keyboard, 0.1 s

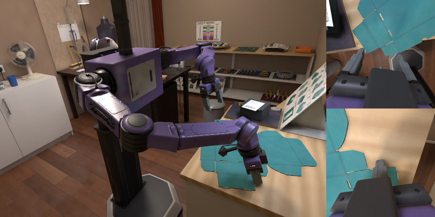R 295 555 512, 31 95 -8, -22 0 -97, 0. L 224 429 884, 24 97 -5, -79 17 -59, 79. Base. Camera 573, -3 44 90, 100 7 0

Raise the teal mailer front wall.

R> a11 w1 e2 L> a7 f5 s13 e4 l3 x5
